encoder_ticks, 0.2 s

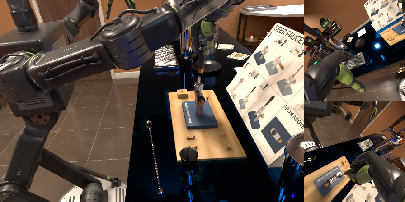R joints 106 21 -83 39 129 -105 -77, 553 -148 1188, 0 0 -100, -31 95 0, 17, tips 15 28 124, 24 59 125, 6 61 125, -10 43 56, -22 41 51. L joints 118 67 -58 127 101 -110 61, 322 262 1250, 0 0 -100, -100 0 0, 96, tips 15 12 123, 21 -106 124, 4 -106 125, -13 -107 122, -28 -104 102. Torso joints 439. Base. Camera 329 -750 1406, 8 85 -53, 99 -14 -8
3258,2289,1101,2497,3513,852,1173,17,15,28,124,24,59,125,6,61,125,-10,43,56,-22,41,51,3386,2812,1384,3492,3201,792,2742,96,15,12,123,21,-106,124,4,-106,125,-13,-107,122,-28,-104,102,439,0,0,2048

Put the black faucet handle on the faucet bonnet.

3259,2262,1108,2441,3504,765,1071,2,17,44,120,22,51,122,6,53,122,-10,43,56,-21,41,52,3386,2811,1384,3493,3201,792,2742,96,15,12,123,21,-106,124,4,-106,125,-13,-107,122,-28,-104,102,439,0,0,2048
